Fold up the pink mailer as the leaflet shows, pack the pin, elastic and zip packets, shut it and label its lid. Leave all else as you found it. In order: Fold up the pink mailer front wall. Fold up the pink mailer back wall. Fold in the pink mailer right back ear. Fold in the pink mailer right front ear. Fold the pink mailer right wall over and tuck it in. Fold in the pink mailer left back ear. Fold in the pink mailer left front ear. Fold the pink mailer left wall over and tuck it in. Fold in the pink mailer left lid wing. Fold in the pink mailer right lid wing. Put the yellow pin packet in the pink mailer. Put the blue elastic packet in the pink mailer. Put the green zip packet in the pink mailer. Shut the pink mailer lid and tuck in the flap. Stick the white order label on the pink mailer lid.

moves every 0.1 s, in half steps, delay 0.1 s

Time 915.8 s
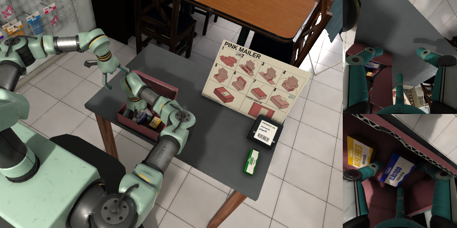C552 R480730425507599513413500549085t500448647i543526646m457526646e520664363 L451702454517597515445497583083t500550646i543475646m457475646e373648427

R502478496
R502458496
R500428496
R497404494i498499500
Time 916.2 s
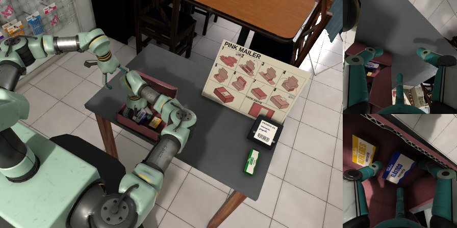C552 R480726424508599513413500549088t500449647i547526646m456526646e521662363 L451702454517597515445497583083t500550646i543475646m457475646e373648427

R492390479
R490394459i497499500
R516422430
R548452410498498500500
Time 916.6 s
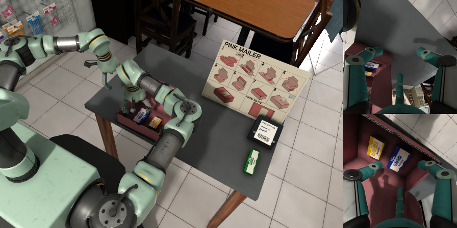C552 R478709421508599514413500549086t500449647i545526646m456526646e523651363 L451702454517597515445497583083t500550646i543475646m457475646e373648427

R578478397
R593490394496498502500
R602496399
R607498409496500502500
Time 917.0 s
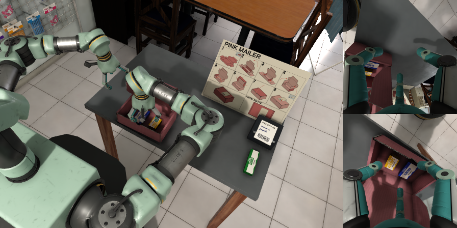C552 R491705404507599513412500548086t500449647i544525646m456526646e538648353 L451702454517597515445497583083t500550646i543475646m457475646e373648427

R616498424496500500500
R623498439496498500500
R630498453496498500500e568488402 Le508502501
R635498460
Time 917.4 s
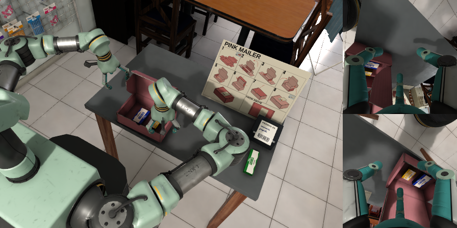C552 R510705392506599511412500547086t500449647i544525646m456526646e554648337 L451702454517597515445497583083t500550646i543475646m457475646e373648427

R637498464496500502500
R638498466
R638498468496498500500
R636498468
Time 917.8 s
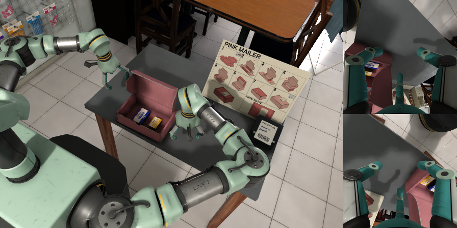C552 R533705386505599509412500547086t500449647i544525646m456526646e563646320 L451702454517597515445497583083t500550646i543475646m457475646e373648427

R636496468498498500500
R636498466
R638498466498500500500
R636498466496500500500
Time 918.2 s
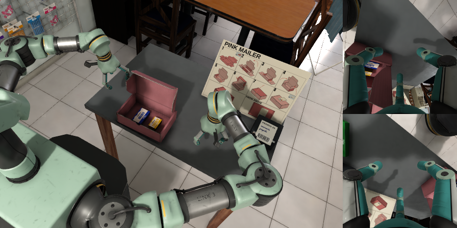C552 R557705381504600508411500546086t500449647i544525646m456526646e567645308 L451702454517597515445497583083t500550646i543475646m457475646e373648427

R636496466
R636496468498498500500
R636496468498498500500
R634498468498498500500
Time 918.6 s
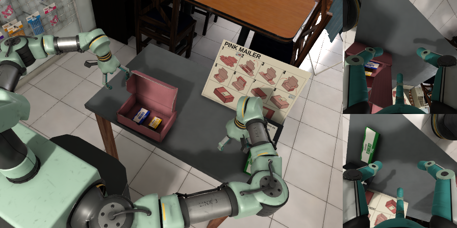C552 R580705375503600506411500545086t500449647i544525646m456526646e569644302 L451702454517597515445497583083t500550646i543475646m457475646e373648427

R626508469
R614522472498498500500
R577540479
R539550489
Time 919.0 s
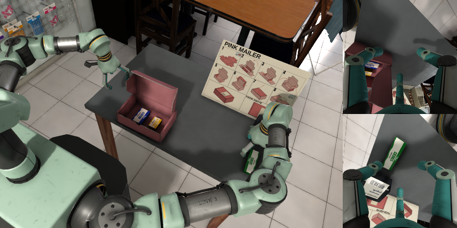C552 R601708371502600505411499545086t500449647i544525646m456526646e568644303 L451702454517597515445497583083t500550646i543475646m457475646e373648427

R510538495
R500520498
hold
hold
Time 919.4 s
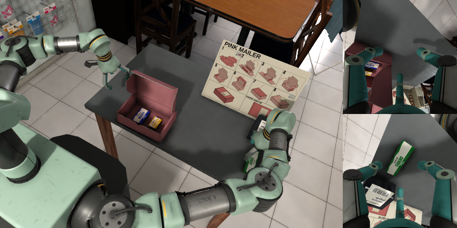C552 R604714370502600504410500544086t500449647i544525646m456526646e568648305 L451702454517597515445497583083t500550646i543475646m457475646e373648427

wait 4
R496496500
hold
hold
R496510498t500501500i498499500m502498500
R496526498500502498500t500505500i493496500m507495500
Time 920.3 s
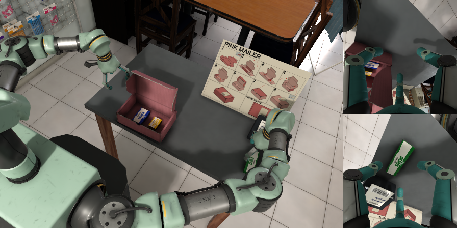C552 R604714370502600505410500544086t500449647i544525646m456526646e568648306 L451702454517597515445497583083t500550646i543475646m457475646e373648427

R494546499t500501500i498499500m501499500
R494558499t500505500i494497500m506497500
R494560499500502500500t500501500i501501500m499501500
R496556498
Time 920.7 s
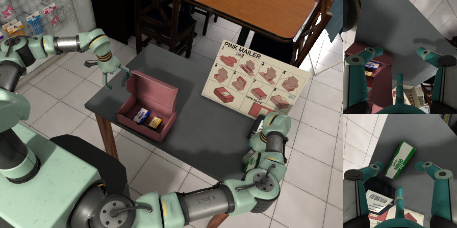C552 R604721370503600504411501545078t500452647i540523646m460523646e568652306 L451702454517597515445497583083t500550646i543475646m457475646e373648427

R496546498i502501500
R496538498
R496522498
hold
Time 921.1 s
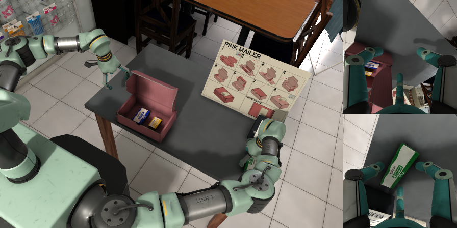C552 R604730370503600504411500546078t500453647i541524646m459524646e567656307 L451702454517597515445497583083t500550646i543475646m457475646e373648427

R498500498
hold
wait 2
Rt500508500i493496500m507496500
Rt500512500i490494500m510494500
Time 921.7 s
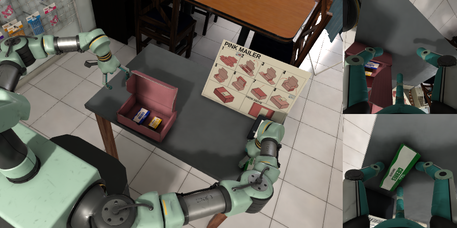C552 R604732370503600504411500546078t500453647i541523646m459524646e567657308 L451702454517597515445497583083t500550646i543475646m457475646e373648427

Rt500512500i490494500m510494500
Rt500512500i490494500m510494500
Rt500506500i496498500m505497500
Rt500499499i501500500m504497500
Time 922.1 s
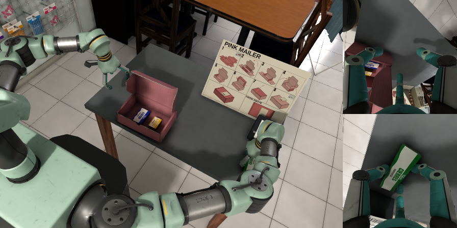C552 R604732370503600504411501546053t500466648i530518647m470518647e567657308 L451702454517597515445497583083t500550646i543475646m457475646e373648427

Rt500499499m504496500
hold
Rt500504499i497498499m502498499
Rt500508498i492495498m505496498
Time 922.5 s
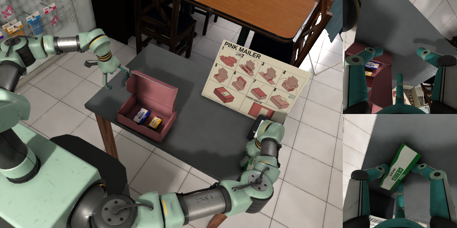C552 R604732370503600504411500546054t500463647i531518647m473517647e567657308 L451702454517597515445497583083t500550646i543475646m457475646e373648427

Rt500511497i488493496m509494496
Rt500511497m510493496
Rt500511497i494494498m509492496
Rm505493498
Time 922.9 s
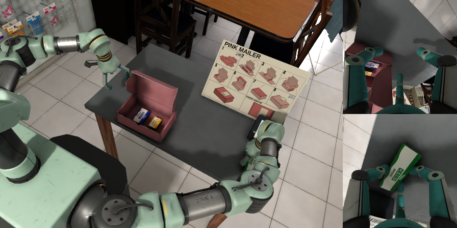C552 R604732370503600504411500546045t500465646i524516645m477516645e567657308 L451702454517597515445497583083t500550646i543475646m457475646e373648427

Ri497494499m504492498
hold
hold
Ri494494498m506494498
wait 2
R496488498
R496476498
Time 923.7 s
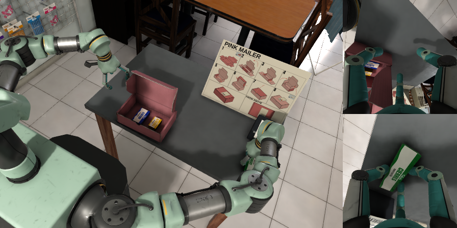C552 R604732370503600504411500546045t500465646i523516645m477516645e567657308 L451702454517597515445497583083t500550646i543475646m457475646e373648427

R498454498
R498432498
R498412498
R496402498
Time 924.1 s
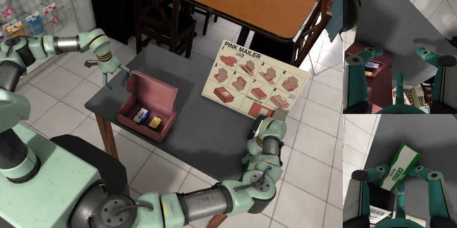C552 R604724370503600504411500546044t500465646i523516645m478516645e568652306 L451702454517597515445497583083t500550646i543475646m457475646e373648427

R496406498
R496422498
R496446498
R498470498
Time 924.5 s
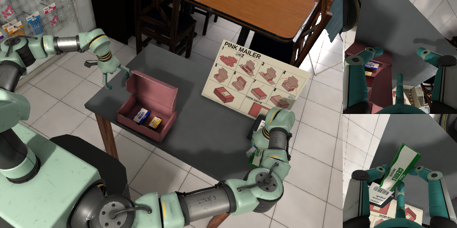C552 R604711370503600505411501546044t500465646i523516645m478516645e568646305 L451702454517597515445497583083t500550646i543475646m457475646e373648427

R498486498
Rm505493498
hold
hold
R476496500
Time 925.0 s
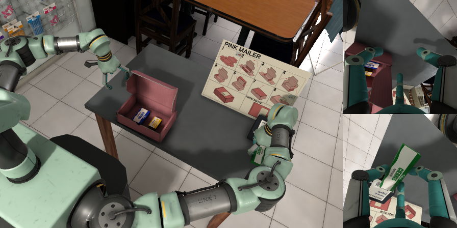C552 R604708370503600504411500546044t500465646i523516645m478516645e568645305 L451702454517597515445497583083t500550646i543475646m457475646e373648427

R450494500
R414492503502500500500
R386492504
R368492505502500500500i496493498m504492497
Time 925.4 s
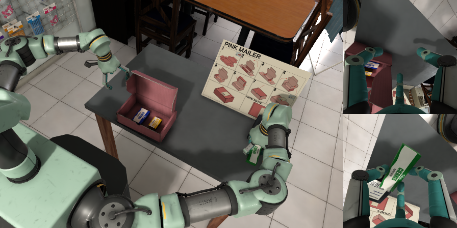C552 R597708370503600504411501546044t500465646i523516645m478516646e569645302 L451702454517597515445497583083t500550646i543475646m457475646e373648427

R360492506502500498500e501498486
R358492506e500496498
R358490506504500500500
R358492506
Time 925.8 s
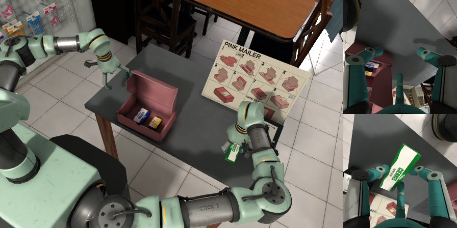C552 R575707372504600506411501546044t500465646i523516645m478516645e570644298 L451702454517597515445497583083t500550646i543475646m457475646e373648427

R358492506
R360492508502500500500
R360492510
R361494518502500500500
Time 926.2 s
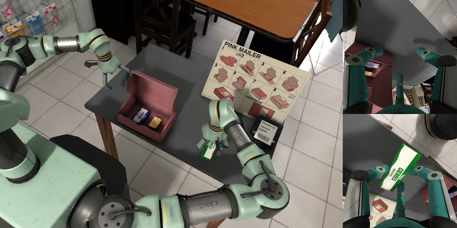C552 R552706373504600507411501546044t500465646i523516645m478516645e569645301 L451702454517597515445497583083t500550646i543475646m457475646e373648427

R362494524502500500500
R362496530504500500500
R364496534
R365498538504500500500e449502611
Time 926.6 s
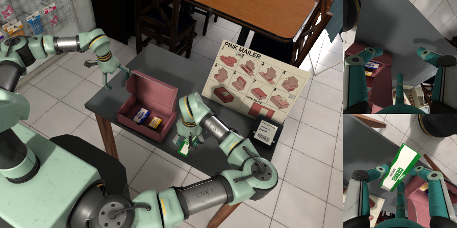C552 R529705377505599509411501546044t500465646i523516645m478516645e565646314 L451702454517597515445497583083t500550646i543475646m457475646e373648427

R367498541e440502616 Le506504499
R372498551502500498500
R379496563504500500500
R392498579
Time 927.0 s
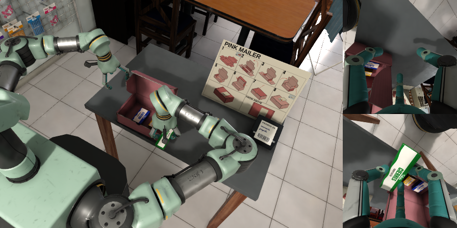C552 R506705385506599510411501546044t500465646i523516645m478516645e556646333 L451702454517597515445497583083t500550646i543475646m457475646e373648427

R408498596504500500500
R419496609
R427498615504500500500
R434504616504500500500
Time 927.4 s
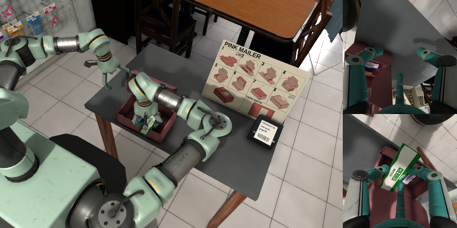C552 R490705401507599512411501546044t500465646i523516645m478516645e541647351 L451703454517597515445497583083t500550646i543475646m457475646e373648427

R443514613
R466540595
R492566571
R508582542
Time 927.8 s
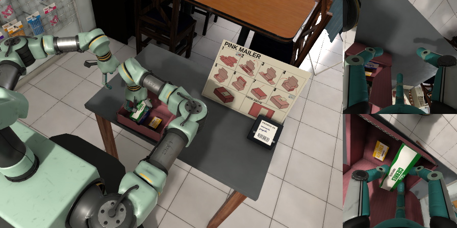C552 R480708420507599512411500546044t500465646i523516645m478516645e525648363 L450702454517597515445497583083t500550646i543475646m457475646e373648427

R510584517
R506568503
R502550498
R500528498
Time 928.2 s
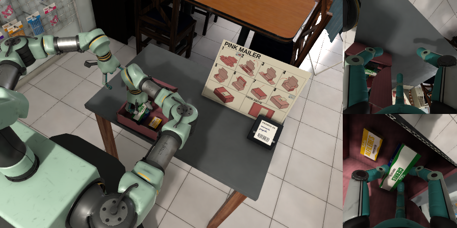C552 R481722426507599513411500546044t500465646i523516645m478516645e521657364 L451702454517597515445497583083t500550646i543475646m457475646e373648427

R500512496502500498500
hold
Ri498493498m503492498
hold
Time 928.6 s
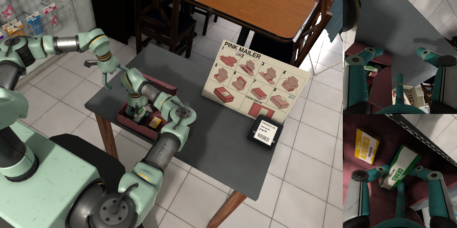C552 R480725426508599513411501546044t500465646i522516645m478516645e520659364 L451702454517597515445497583083t500550646i543475646m457475646e373648427

hold
R502498498t500506499i499496500m502496499 L490490483498506500500t500495500i495502500m504503500
Rt500501500i500500501m501500500 L477484468498516500500
Rt500499500i501501500m499501500 L459474447496526498500t500495500i496502500m504502500
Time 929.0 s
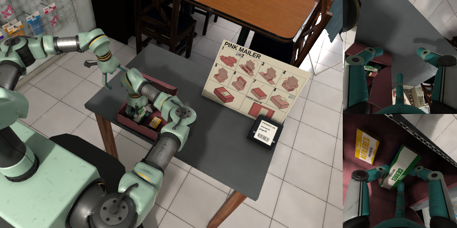C552 R481725426508599513411501546044t500465647i522516644m477516645e520659364 L450702454517598514445497584082t500549646i543476646m458476646e372648427

R500496500t500497500i503501500m497501500 L448470430494536497500t500495500i496503500m504502500
Rt500496500i504501500m496501500 L441466423492540497500i495503500m505503500
Rt500492500i511504501m489505501 L446464426492544495500t500489498i485509497m515508497
R502496500t500492500i512505501m488505501 L459460443491544493500t500497500i497502500m504502500
